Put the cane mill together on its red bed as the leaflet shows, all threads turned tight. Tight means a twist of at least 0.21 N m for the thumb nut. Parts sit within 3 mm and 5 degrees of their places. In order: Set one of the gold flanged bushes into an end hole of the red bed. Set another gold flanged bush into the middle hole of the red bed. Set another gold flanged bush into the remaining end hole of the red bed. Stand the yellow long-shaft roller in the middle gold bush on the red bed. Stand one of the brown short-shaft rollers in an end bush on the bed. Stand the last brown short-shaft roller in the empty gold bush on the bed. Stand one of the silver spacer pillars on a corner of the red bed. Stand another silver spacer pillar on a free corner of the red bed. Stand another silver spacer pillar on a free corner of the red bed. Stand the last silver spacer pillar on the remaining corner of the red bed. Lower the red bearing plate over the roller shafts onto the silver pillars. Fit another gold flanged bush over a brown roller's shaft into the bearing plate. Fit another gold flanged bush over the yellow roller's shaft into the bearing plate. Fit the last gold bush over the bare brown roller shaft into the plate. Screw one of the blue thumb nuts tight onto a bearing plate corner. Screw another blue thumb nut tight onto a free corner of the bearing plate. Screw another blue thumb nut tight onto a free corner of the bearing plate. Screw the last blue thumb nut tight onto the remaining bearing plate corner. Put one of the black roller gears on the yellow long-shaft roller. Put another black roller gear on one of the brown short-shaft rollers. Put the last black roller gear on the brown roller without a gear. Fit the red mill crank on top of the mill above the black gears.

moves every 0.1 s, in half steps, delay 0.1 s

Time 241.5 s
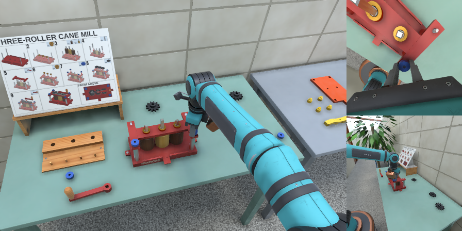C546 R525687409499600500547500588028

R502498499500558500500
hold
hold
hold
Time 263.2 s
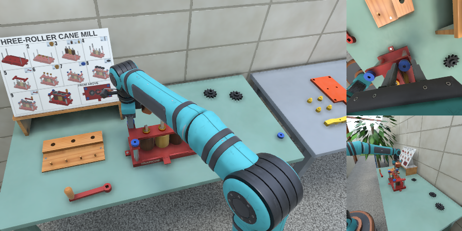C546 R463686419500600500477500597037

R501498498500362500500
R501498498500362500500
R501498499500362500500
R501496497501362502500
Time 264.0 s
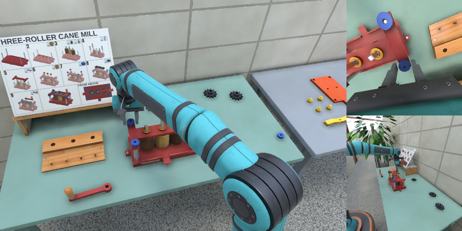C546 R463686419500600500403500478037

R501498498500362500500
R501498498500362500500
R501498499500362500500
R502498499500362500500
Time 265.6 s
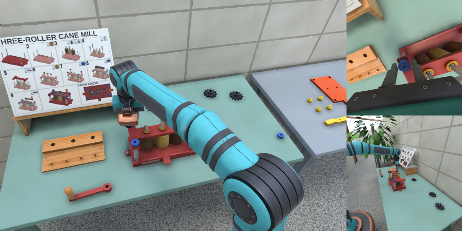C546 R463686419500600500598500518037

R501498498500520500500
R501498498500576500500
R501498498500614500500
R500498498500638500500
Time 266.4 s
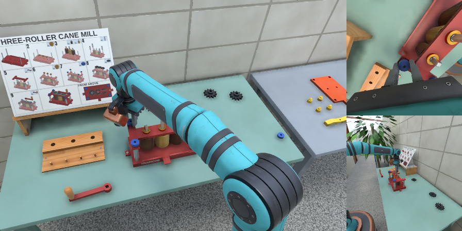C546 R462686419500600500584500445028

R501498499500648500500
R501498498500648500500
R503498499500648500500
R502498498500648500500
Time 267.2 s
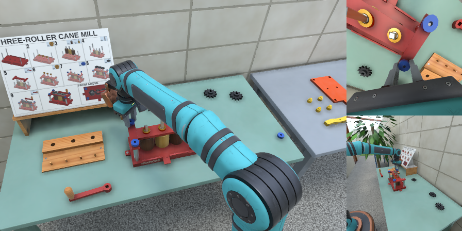C546 R462686419500600500437500422028

R503498497501648498500
R502498496500648500500
R501498496500648500500
R502498496500648500500
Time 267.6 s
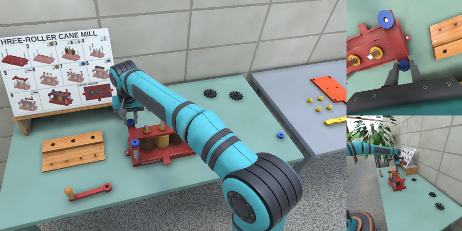C546 R462686419500600500400500494028

R502498498500648500500
R501498497500650500500
R501498497500650500500
R500498497500648500500
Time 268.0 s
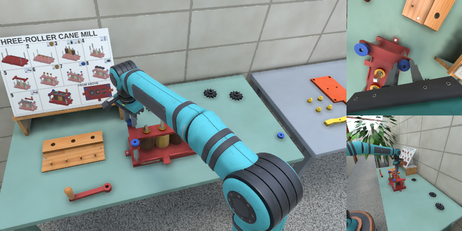C546 R463686419500600500429500571028

R501498498500648500500
R501498498500648500500
R500498498500640500500
R500498498500602500500
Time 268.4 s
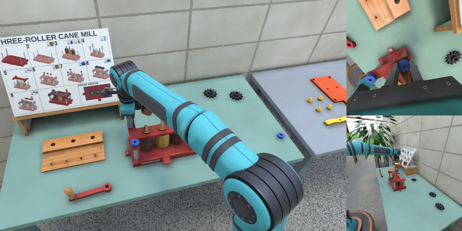C546 R463686419500600500505500600028

hold
R501498497500522500500
hold
hold
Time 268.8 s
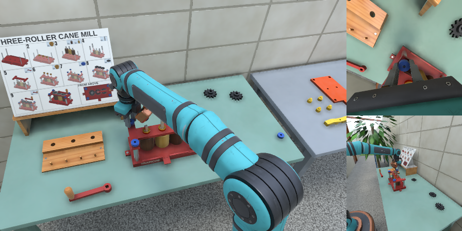C546 R463686419500600500548500588028

hold
R501498497500522500500
R501498497500542500500
R501498497500542500500
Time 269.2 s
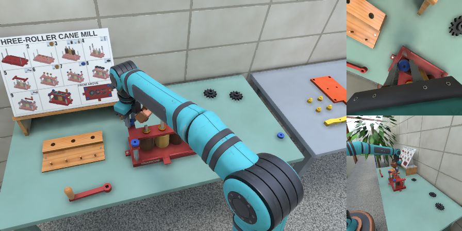C546 R463686419500600500553500585028

hold
hold
hold
hold
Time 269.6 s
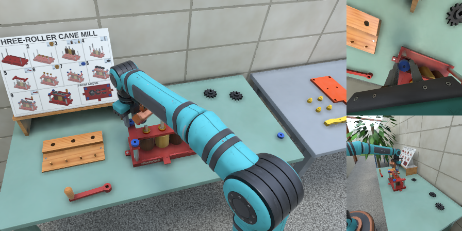C546 R463686419500600500565500576028

R502498499499478498510
R502496499499450498509
R502496499500412500500
R502496499500382500500
R501498497500364500500
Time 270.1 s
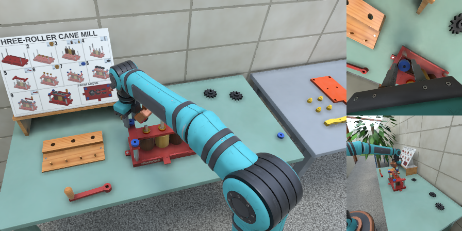C546 R463686419500600500539500592037

R499498498500356500500
R500498498500354500500
R500498498500352500500
R503498499502352501500
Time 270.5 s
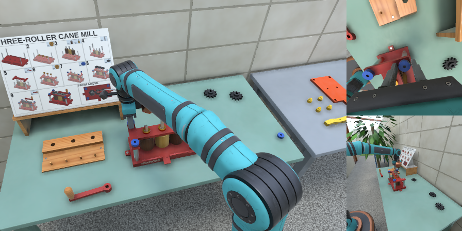C546 R462686419500600499470501596037

R501498498502352501500
R501496498502352501500
R502496499500352500500
R502498499500352500500
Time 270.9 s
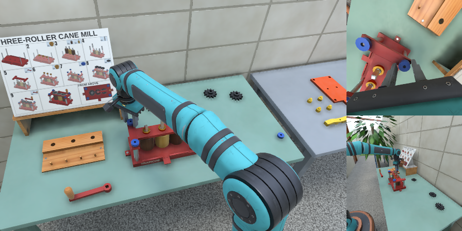C546 R463686419500600500409500542037

R502498498500352500500
R500498498500352500500
R500496498500352500500
R501498498500352500500
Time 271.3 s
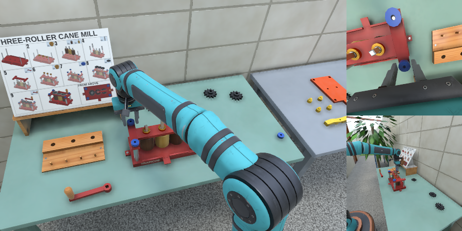C546 R463686419500600500408500461037

R501498498500352500500
R501498499499352501500
R502498499498352501500
R502498499500352500500
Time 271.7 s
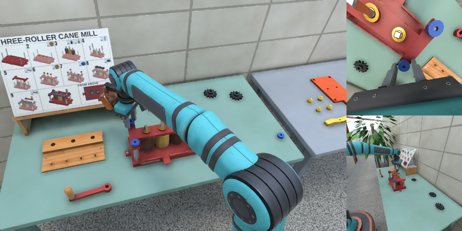C546 R462686419500600500468500405037

R502498498500352500500
R500496498500352500500
R501496498500352500500
R500498500500352500500
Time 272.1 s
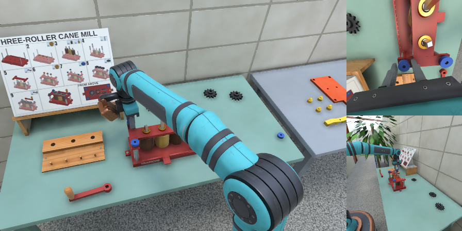C546 R463686419500600500549500413037

R501498498500352500500
R502498499500352500500
R502498499500356500500
R501498498500374500500
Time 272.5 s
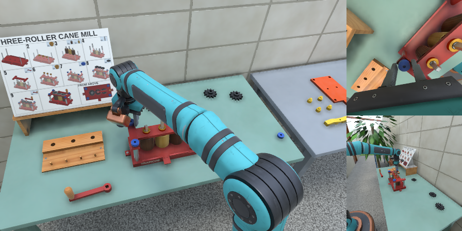C546 R463686419500600500597500478037

R500498498500406500463
R500498498500462500500
R501496498500518500500
R501496498500576500500
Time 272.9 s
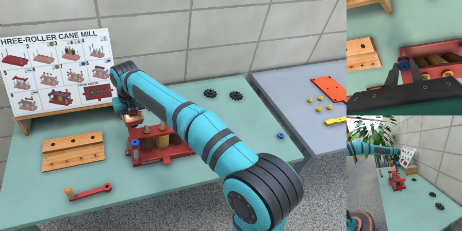C546 R463686419499600500594501535029

R501496498500614500500
R500498498500638500500
R502498498500646500500
R502498498500648500500
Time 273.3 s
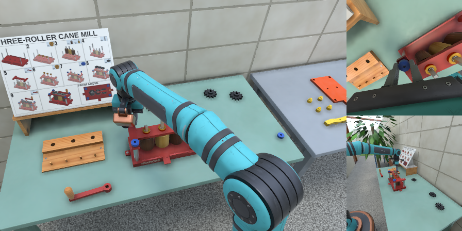C546 R462686419500600500599500484028

R502498499500648500500
R502498499500648500500
R501498499500648500500
R501498498500648500500
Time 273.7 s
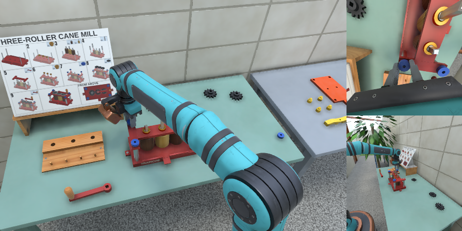C546 R462686419500600500554500416028

R503498499500648500500
R502498498500648500500
R502498498500648500500
R501498498500648500500
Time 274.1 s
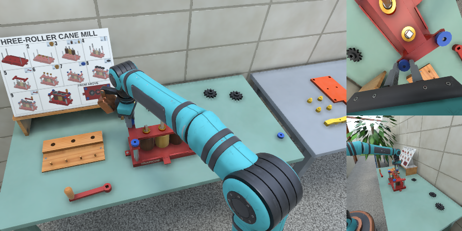C546 R462686419500600500474500404028

R503498496500648500500
R503498497500648500500
R503498497500648500500
R502498496500648500500
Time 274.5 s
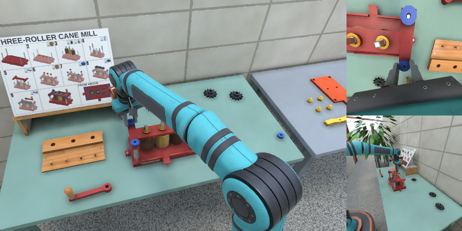C546 R462686419500600500411500455028

R501498496500648500500
R502498496500648500500
R502498498500648500500
R501498497500648500500
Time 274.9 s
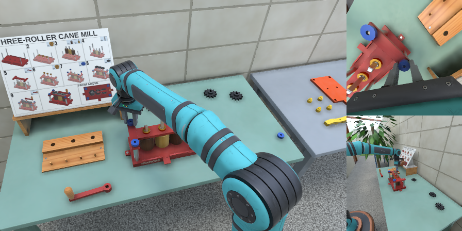C546 R463686419500600500407500536028

R501498497500650500500
R500498497500650500500
R501498498500648500500
R501498498500648500500
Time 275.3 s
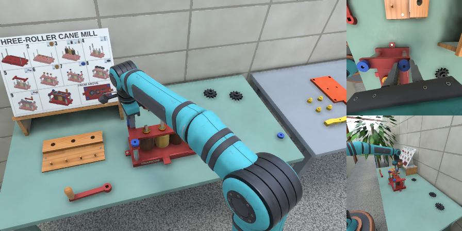C546 R463686419500600500465500594028

R500498498500644500500
R500498498500626500500
R501498498500598500500
R501498497500562500500
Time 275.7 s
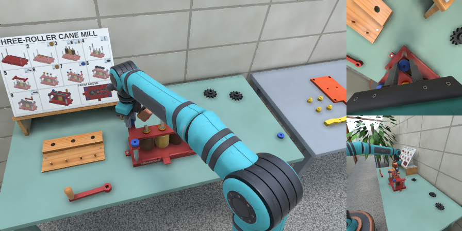C546 R463686419500600500543500590028

hold
hold
hold
hold
